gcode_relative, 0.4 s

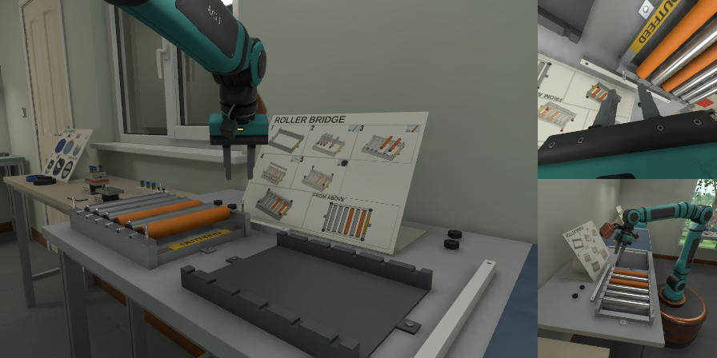R 650 132 142, 31 18 -93, -49 87 1, 33. Camera 14 -207 248, 91 39 -16, 39 -92 -1

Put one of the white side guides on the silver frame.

G91 G1 X24.7 Y-13.7 Z-17.5 A0.8 B-0.8 C16.0 S33.4
